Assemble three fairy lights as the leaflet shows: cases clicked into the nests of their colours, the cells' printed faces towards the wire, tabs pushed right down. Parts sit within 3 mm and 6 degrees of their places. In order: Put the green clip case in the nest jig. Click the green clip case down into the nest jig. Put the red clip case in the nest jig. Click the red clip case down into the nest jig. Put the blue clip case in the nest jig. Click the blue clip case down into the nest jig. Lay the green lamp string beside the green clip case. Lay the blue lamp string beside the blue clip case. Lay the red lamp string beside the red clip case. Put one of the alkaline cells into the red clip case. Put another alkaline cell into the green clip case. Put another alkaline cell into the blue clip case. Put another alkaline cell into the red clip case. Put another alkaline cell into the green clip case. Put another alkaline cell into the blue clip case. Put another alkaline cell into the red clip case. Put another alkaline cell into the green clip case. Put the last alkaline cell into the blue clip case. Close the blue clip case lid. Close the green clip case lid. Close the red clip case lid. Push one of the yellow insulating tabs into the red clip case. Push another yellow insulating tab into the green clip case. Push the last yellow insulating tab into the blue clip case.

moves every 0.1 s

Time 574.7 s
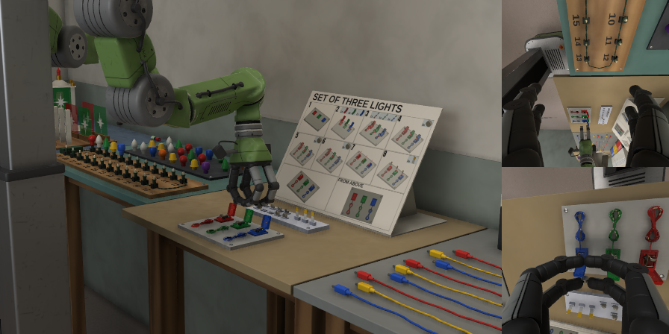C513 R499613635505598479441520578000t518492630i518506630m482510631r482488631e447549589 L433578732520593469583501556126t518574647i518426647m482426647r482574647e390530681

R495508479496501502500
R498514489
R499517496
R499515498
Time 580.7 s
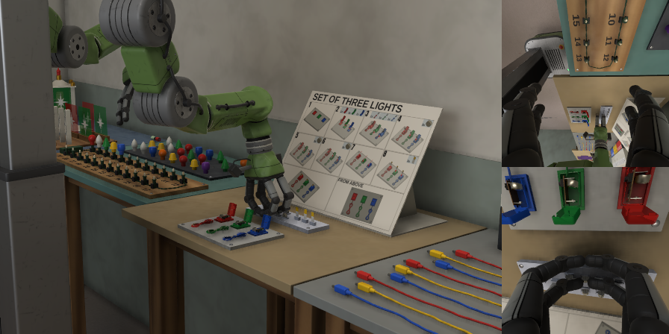C513 R510625663517598492440516579000t518493631i518506632m482510631r482489631e457551604 L433578732520593469583501556126t518574647i518426647m482426647r482574647e390530681

R500501499t500500499i500498498m500496498r500504498
Rt500500498i500497497m500495498r500505498
R500499499
R499498499
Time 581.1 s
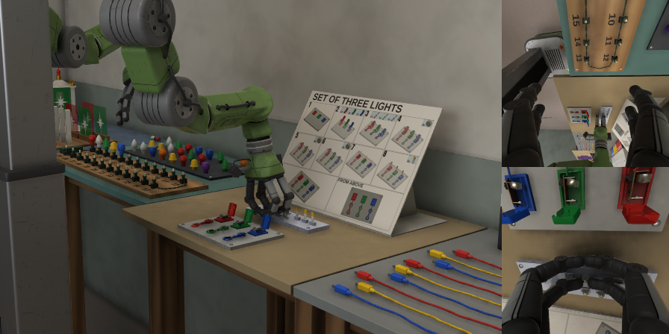C513 R510625662517598492440516579000t518492630i518506630m482510631r482489631e457551604 L433578732520593469583501556126t518574647i518426647m482426647r482574647e390530681

R499494499
R500489499
R499482499
R498476499
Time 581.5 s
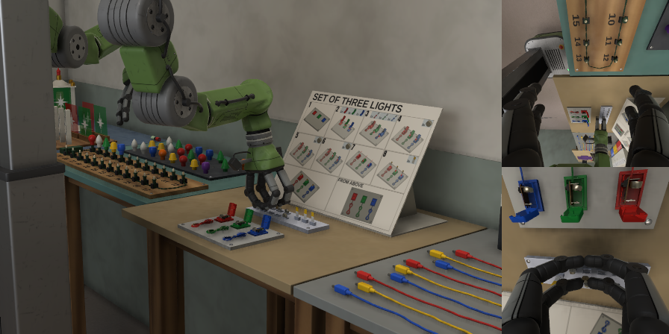C513 R510620662517598492440516579000t518492630i518506630m482510632r482489631e457551603 L433578732520593469583501556126t518574647i518426647m482426647r482574647e390530681

R492477498499500501500
R483482496497500502500
R472490493495501503500
R463496491494502505500
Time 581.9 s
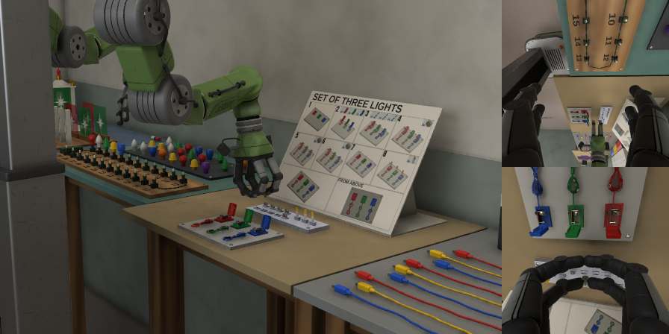C513 R502613661514598488440518578000t518492630i518506630m482510632r482489631e455550601 L433578732520593469583501556126t518574647i518426647m482426647r482574647e390530681

R459498491494502506500
R457499490493502506500
R460499491494501505500
R467501492495501504500
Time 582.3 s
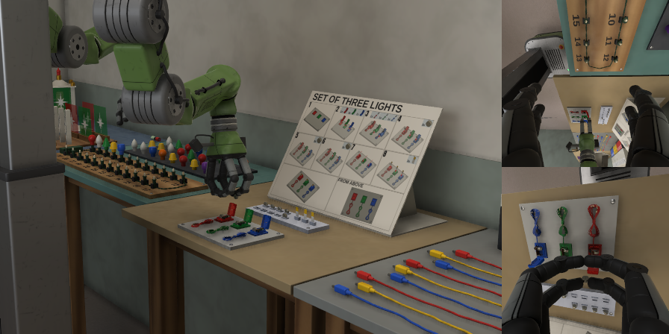C513 R485613657507598480441520578000t518492630i518506630m482510632r482489631e452550598 L433578732520593469583501556126t518574647i518426647m482426647r482574647e390530681

R476506494496501503500
R487515497
R494519499499501502500
R498516499
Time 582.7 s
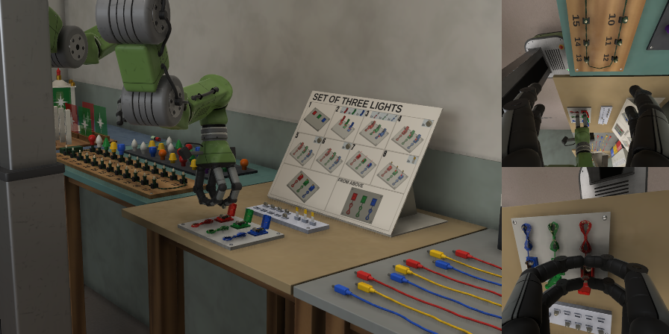C513 R480619656504597476441522578000t518492630i518506630m482510632r482489631e452550598 L433578732520593469583501556126t518574647i518426647m482426647r482574647e390530681

R499509499
R500504498
hold
hold
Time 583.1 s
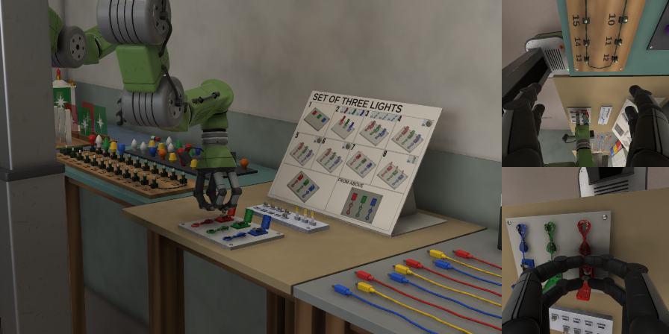C513 R480620656504597476441521578000t518492630i518506630m482510632r482489631e452551598 L433578732520593469583501556126t518574647i518426647m482426647r482574647e390530681

hold
R500503500
R500507500
R500507499
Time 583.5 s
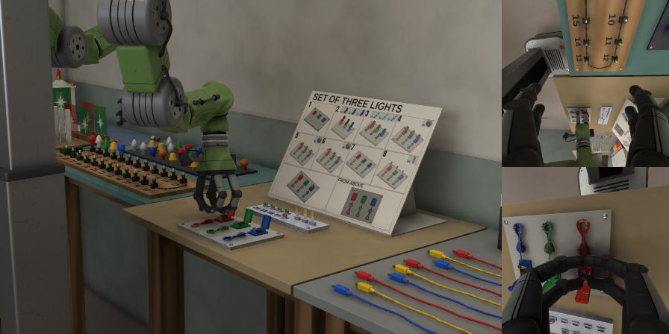C513 R480622656504597476441521578000t518492630i518506630m482510632r482489631e452551598 L433578732520593469583501556126t518574647i518426647m482426647r482574647e390530681

R500505499
R499504498
hold
R499501498
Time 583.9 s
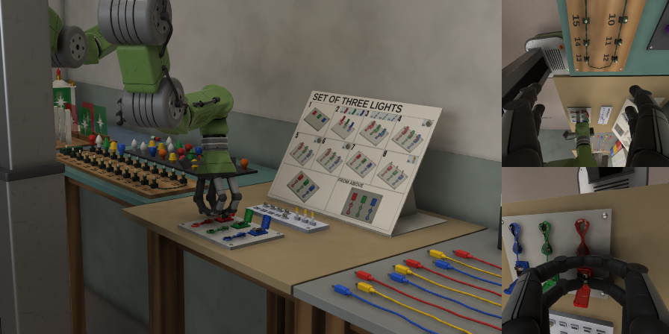C513 R480624656504597476441521578000t518492630i518506630m482510631r482489631e452551598 L433578732521593469583501556126t518574647i518426647m482426647r482574647e390530681

hold
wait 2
R500500498
hold
hold
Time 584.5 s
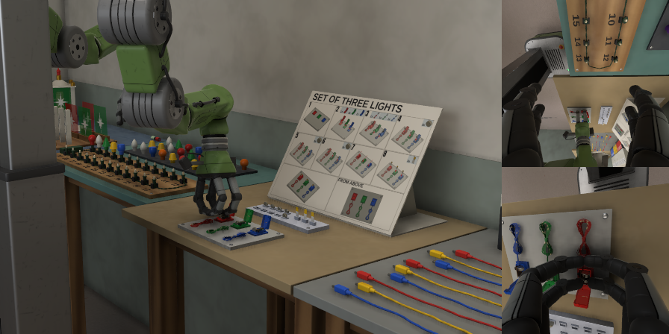C513 R480624656504597476441521578000t518492630i518506630m482510631r482489631e452551598 L433578732520593469583501556126t518574647i518426647m482426647r482574647e390530681

R499500499
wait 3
Ri500498499
Rt500499500i500501499m500498498r500503498
Rt500496501i500506500m500502499r500499499
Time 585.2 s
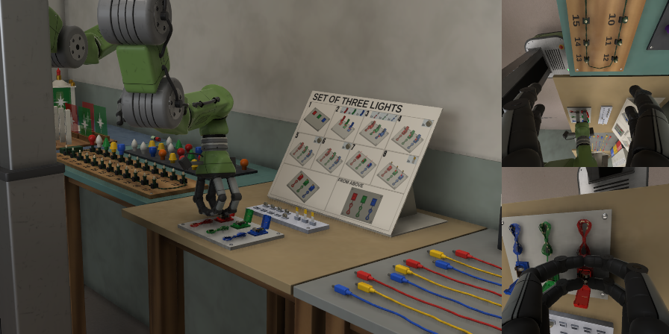C513 R479624656504597476441521578000t518492630i518506630m482510631r482489631e452551598 L433578732520593469583501556126t518574647i518426647m482426647r482574647e390530681

Rt500494500i500508500m500504499r500497499
Rt500494501i500507501m500504500r500496500
Rt500497500
hold
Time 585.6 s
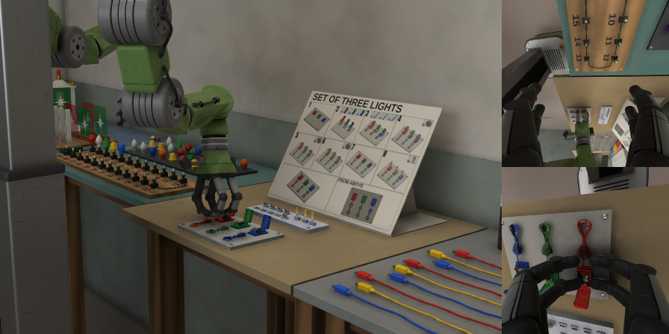C513 R479624656504597476441521578012t518486630i518514631m482514631r482485630e452551598 L433578732520593469583501556126t518574647i518426647m482426647r482574647e390530681

Ri500501500
R500498499
R500494499
R500488499
R500481499
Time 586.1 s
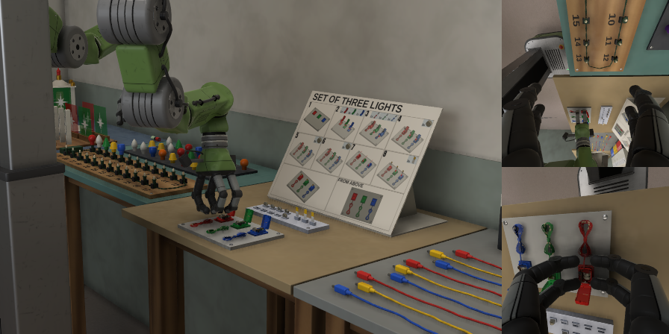C513 R479621655504597476441521578013t518485630i518514631m482515631r482485630e452551598 L433578732520593469583501556126t518574647i518426647m482426647r482574647e390530681

R502477500
R509481499501499499500
R518488500502499497500
R527495500503499497500
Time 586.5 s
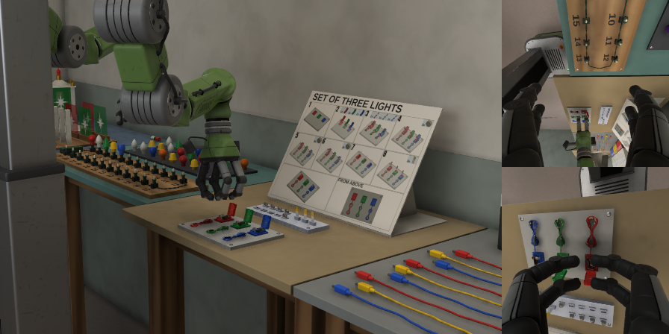C513 R483614656505597478441521578013t518485630i518514631m482515631r482485630e452550597 L433578732521593469583501556126t518574647i518426647m482426647r482574647e390530681

R534498501505499496500
R542501501506499495500
R545501501506498495500
R544500501506498495500
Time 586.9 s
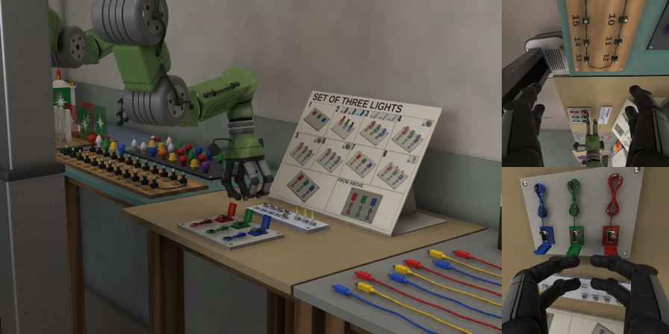C513 R500614657511598485441518578013t518485630i518514631m482515631r482485630e454550599 L433578732520593469583501556126t518574647i518426647m482426647r482574647e390530681

R538501500505499495500
R530507500504499496500
R521513500503499497500
R511519500
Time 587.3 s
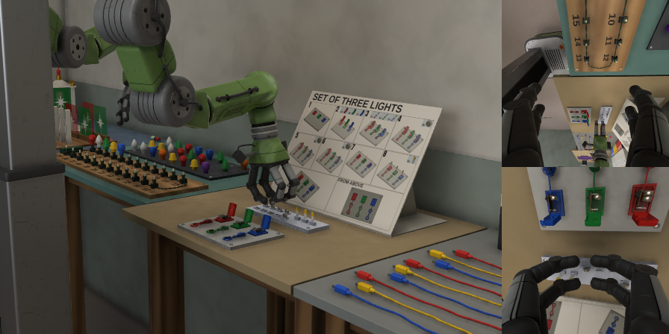C513 R514618657516598492440517578013t518485630i518514631m482515631r482485630e457551602 L433578732520593469583501556126t518574647i518426647m482426647r482574647e390530681

R504522500
R500519499501500499500
R499512499
R499506499
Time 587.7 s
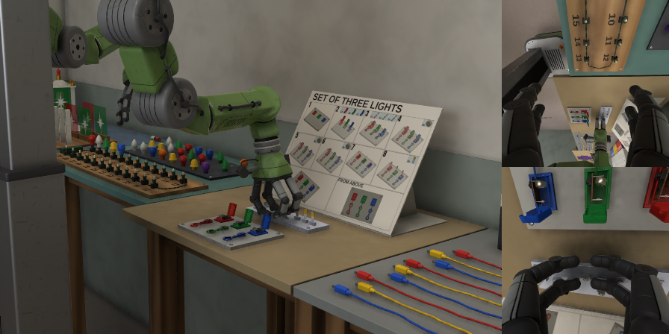C513 R514625657517598492440517579013t518485630i518514631m482515631r482485630e457552602 L433578732520593469583501556126t518574647i518426647m482426647r482574647e390530681

hold
hold
hold
Rt500505500i500495500m500495500r500505500
hold
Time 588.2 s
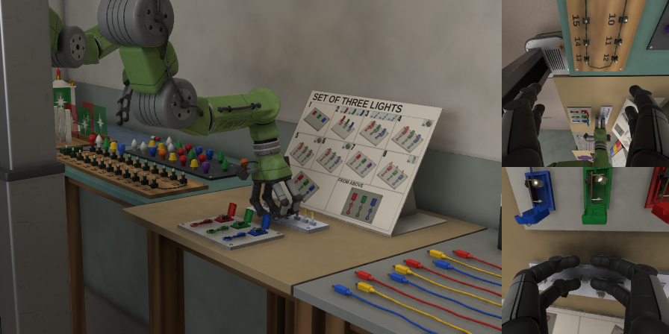C513 R514625657517598492440516579011t518487630i518514631m482514631r482486631e457552602 L433578732520593469583501556126t518574647i518426647m482426647r482574647e390530681

Rt500504500i500495500m500495500r500505500
Rt500503500i500495500m500495500r500505500
Rt500503500i500495500m500500499r500500499
Rt500503500i500495500m500500499r500500499
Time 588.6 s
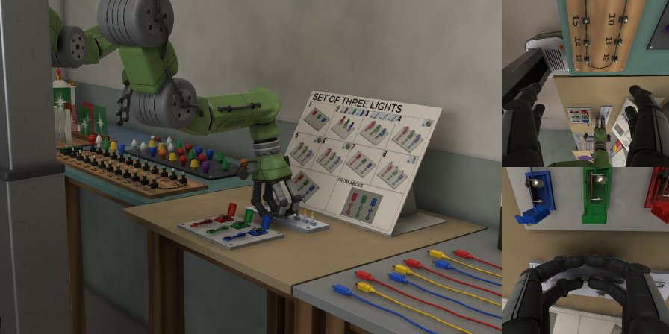C513 R514625657517598492440516579000t518492631i518507631m482511632r482489632e457552602 L433578732520593469583501556126t518574647i518426647m482426647r482574647e390530681

Rt500504500i500497500
Rt500500499i500498498m500496498r500504498
R500498499t500500498i500497497m500495498r500505498
R500497499
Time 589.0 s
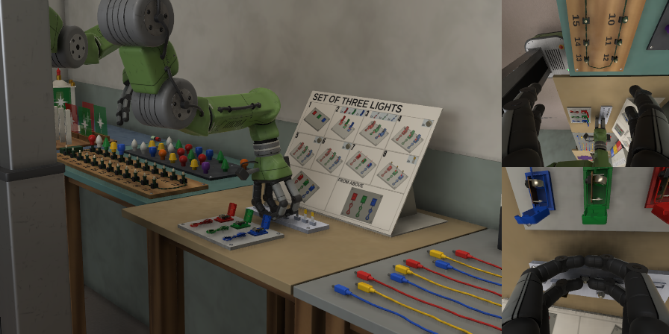C513 R514625657517598492440516579000t518492630i518506630m482511631r482489631e457552602 L433578732520593469583501556126t518574647i518426647m482426647r482574647e390530681

R499494499t500501499
R499489500i500498499
R499483500
R499477499
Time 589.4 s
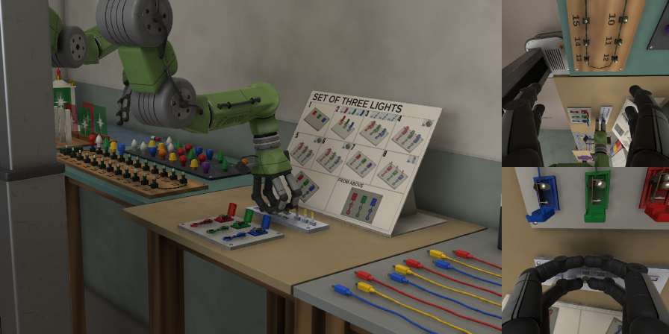C513 R514621657517598493440516579000t518492630i518505630m482511631r482489631e456551601 L433578732520593469583501556126t518574647i518426647m482426647r482574647e390530681

R494477496499500501500
R486482491497501502500
R477489487495501503500
R469495483494501504500
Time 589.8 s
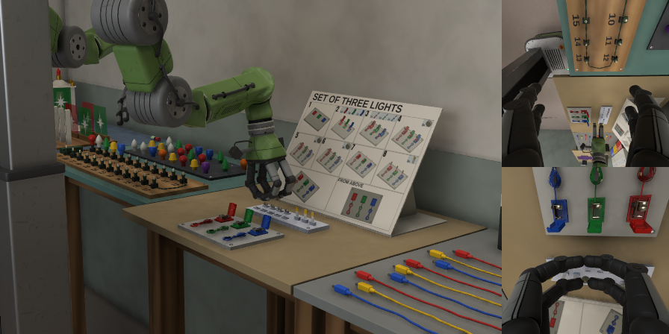C513 R509613654515598489440518578000t518492630i518505630m482511631r482489631e454551599 L433578732520593469583501556126t518574647i518426647m482426647r482574647e390530681

R465498481493502505500
R464499479493502506500
R468500481494502506500
R473502484495501505500
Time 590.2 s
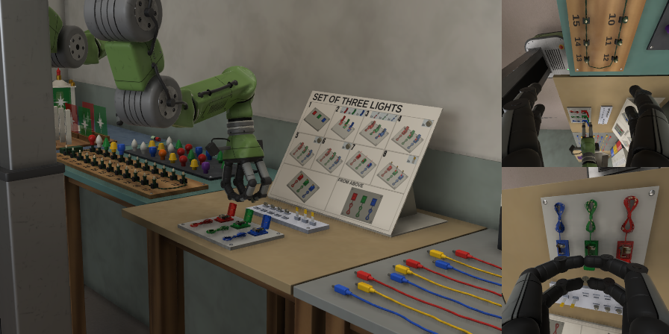C513 R495613646507598480441520578000t518492630i518505630m482511631r482489631e450550593 L433578732520593469583501556126t518574647i518426647m482426647r482574647e390530681

R481507490496501503500
R489515494
R495518497499501501500
R499515498
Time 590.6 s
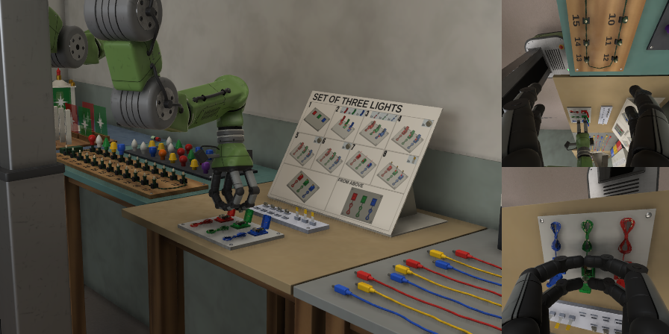C513 R489618643504597476441522578000t518492630i518505630m482511631r482489631e449550591 L433578732520593469583501556126t518574647i518426647m482426647r482574647e390530681

R500509499
R500504499
hold
hold
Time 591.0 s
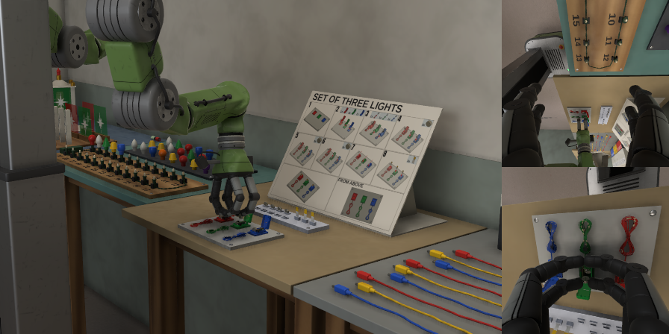C513 R489620644504597476441522578000t518492630i518505630m482511631r482489631e449551591 L433578732520593469583501556126t518574647i518426647m482426647r482574647e390530681

hold
R499503499
R499506499
R499507499
R499506499
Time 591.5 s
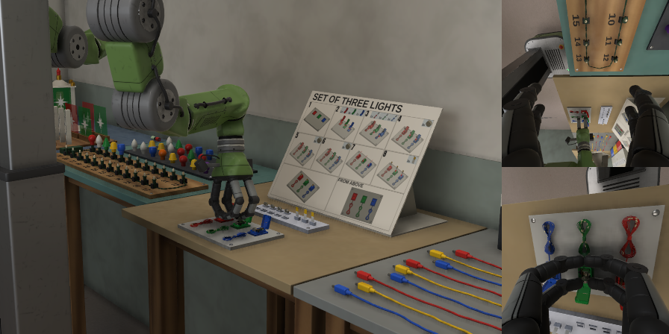C513 R489622643504597476441522578000t518492630i518505630m482511631r482489631e449551592 L433578732520593469583501556126t518574647i518426647m482426647r482574647e390530681

R499504498
R499503498
hold
hold
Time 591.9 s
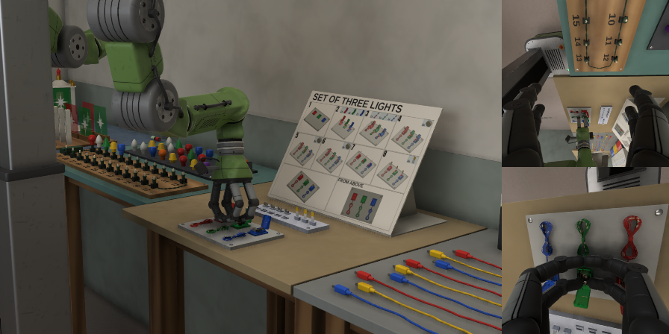C513 R489624643504597476441522578000t518492630i518505630m482511631r482489631e449551591 L433578732520593469583501556126t518574647i518426647m482426647r482574647e390530681

hold
R499500499
hold
hold
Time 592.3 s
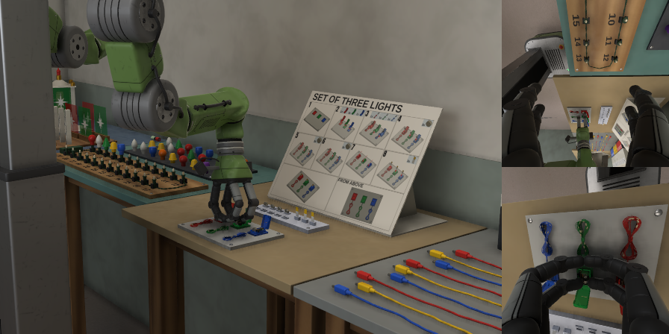C513 R489624643504597476441522578000t518492630i518505630m482511631r482489631e449551591 L433578732520593469583501556126t518574647i518426647m482426647r482574647e390530681

hold
Rt500501500i500499499m500496498r500504498
Rt500497500i500503500m500499499r500501499
Rt500494501i500508501m500503500r500498500
Rt500494501i500509501m500504500r500497500
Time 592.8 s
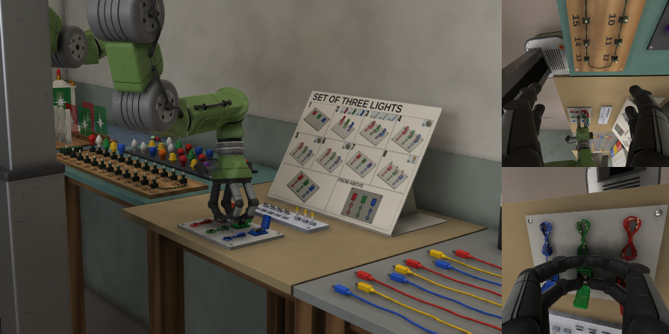C513 R489624643504597476441522578003t518489630i518508630m482511631r482489631e449551591 L433578732520593469583501556126t518574647i518426647m482426647r482574647e390530681

R500499499m500504500r500496500
Ri500503500m500503500
Rr500499500
hold
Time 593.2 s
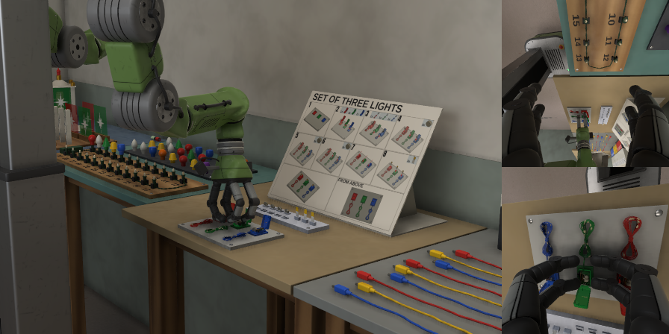C513 R489624643504597476441522578013t518485631i518515631m482515631r482485631e449551591 L433578732520593469583501556126t518574647i518426647m482426647r482574647e390530681

R499496499
R499490499
R500483500
R501477501
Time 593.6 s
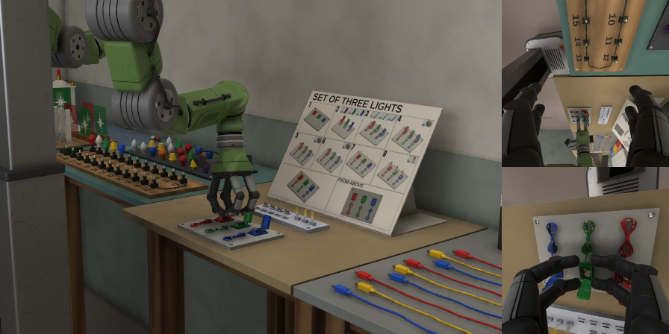C513 R489619643504597476441521578013t518485631i518515631m482515631r482485631e449551591 L433578732520593469583501556126t518574647i518426647m482426647r482574647e390530681

R502478506500499500500
R506485515501499499500
R510493526502499498500
R513498535504499498500
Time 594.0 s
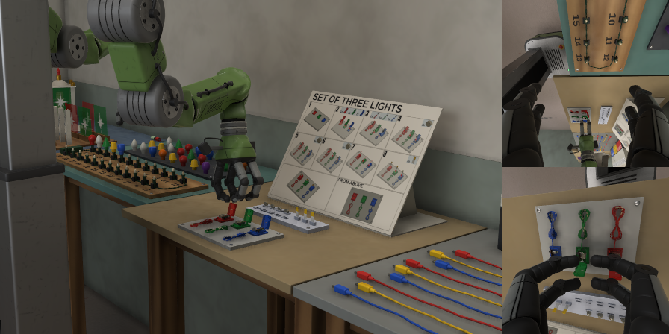C513 R492613651506597478441521578013t518485631i518515631m482515631r482485631e451550595 L433578732520593469583501556126t518574647i518426647m482426647r482574647e390530681

R515500542505499498500
R518501548505499497500
R518500549505499497500
R517499545505499497500
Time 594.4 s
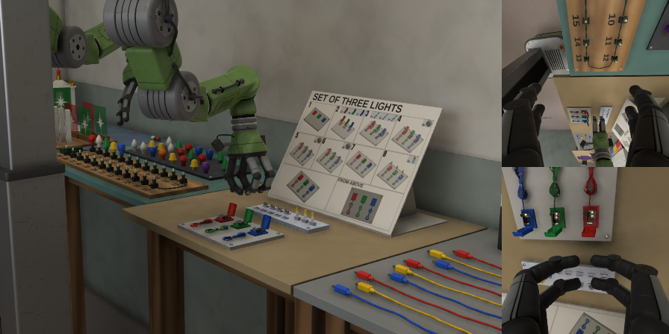C513 R499614671510598484440518578013t518485631i518515631m482515631r482485631e458549609 L433578732520593469583501556126t518574647i518426647m482426647r482574647e390530681

R514502537505499497500
R511507529504499498500
R507514518503500498500
R503521508502500499500
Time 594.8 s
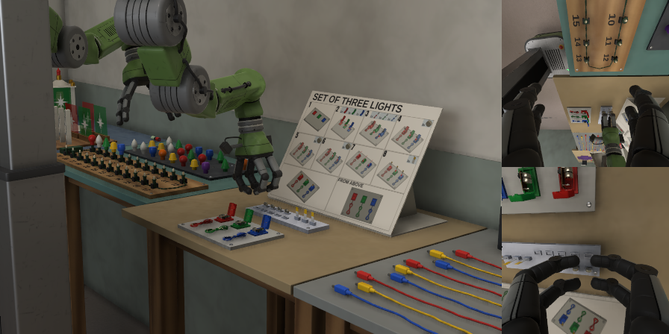C513 R504618682513598488440517578013t518485631i518515631m482515631r482485631e463547620 L433578732520593469583501556126t518574647i518426647m482426647r482574647e390530681

R500523501
R500518499
R500510499
hold
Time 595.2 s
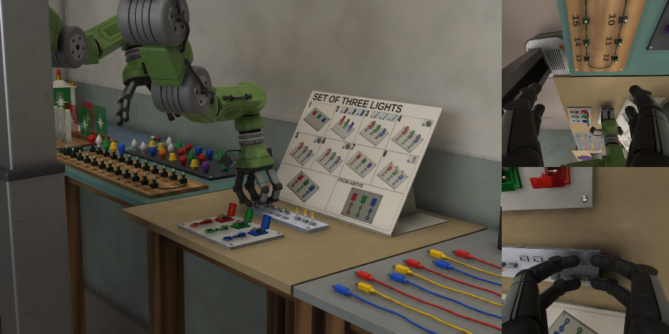C513 R504625682513599489440517578013t518485631i518515631m482515631r482485631e463548621 L433578732520593469583501556126t518574647i518426647m482426647r482574647e390530681

hold
hold
R501500499
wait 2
R500499499
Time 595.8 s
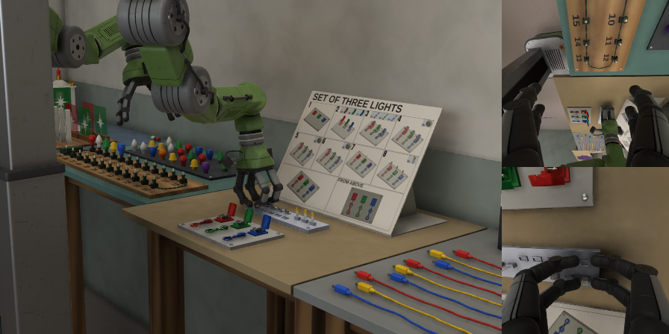C513 R504625682513599489440516578013t518485631i518515631m482515631r482485631e463548621 L433578732520593469583501556126t518574647i518426647m482426647r482574647e390530681

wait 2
Rt500503500i500497500m500497500r500503500
Rt500506500i500495500m500495500r500505500
Ri500495500m500495500r500505500
Rt500504500i500495500m500495500r500505500
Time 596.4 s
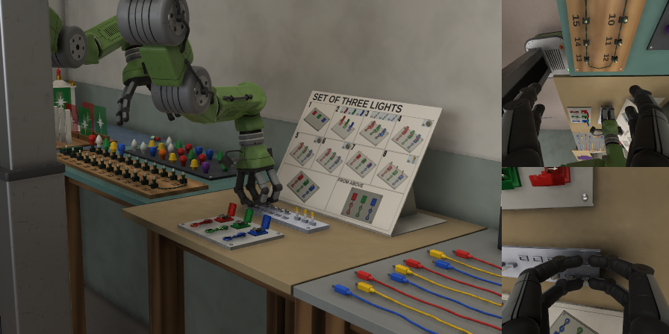C513 R504625682513599489440516578004t518490631i518511631m482511631r482489631e463548621 L433578732520593469583501556126t518574647i518426647m482426647r482574647e390530681

Rt500504500i500495500m500495500r500501500
Rt500504500i500495500m500500499
Rt500499499i500499499m500498498r500503498
Rt500500498i500497497m500495497r500506497
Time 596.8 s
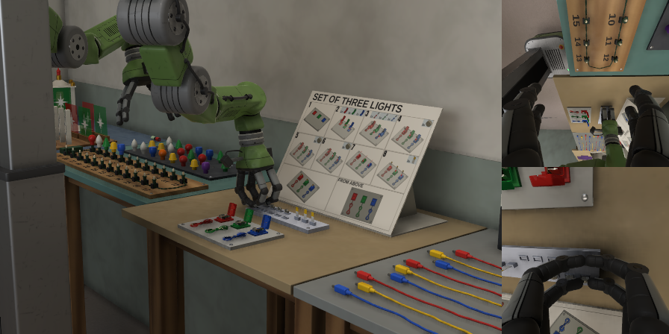C513 R504625682513599489440517578000t518493631i518507631m482511631r482489631e463548621 L433578732521593469583501556126t518574647i518426647m482426647r482574647e390530681

Ri500498498m500495498r500505498
R500498499t500503498i500495497m500492496r500508496
R500496499
R500491499t500501500i500499500m500495498r500505498
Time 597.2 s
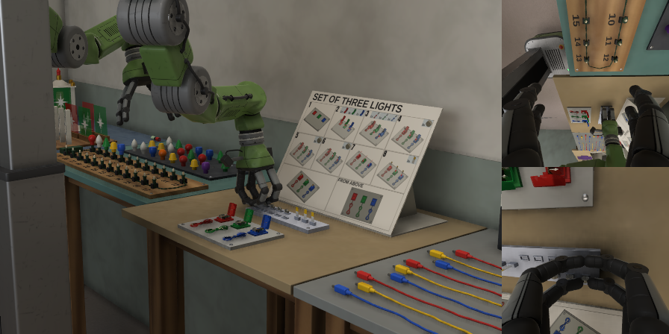C513 R504624682513599489440516578000t518493630i518505629m482511631r482489631e463548621 L433578732520593469583501556126t518574647i518426647m482426647r482574647e390530681

R500486499i500499500
R499480498
R499476495i500499499r500505497
R499479488499500501500t500501499
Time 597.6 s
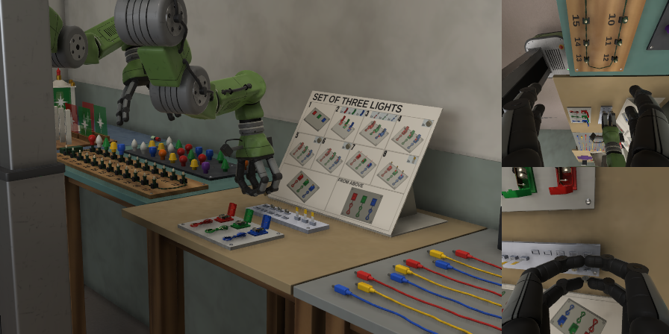C513 R504617682513599489440516578000t518493630i518506630m482511631r482489632e463548619 L433578732520593469583501556126t518574647i518426647m482426647r482574647e390530681

R498486478498501501500
R496493468497501502500
R496497461496501503500
R495500454495501503500
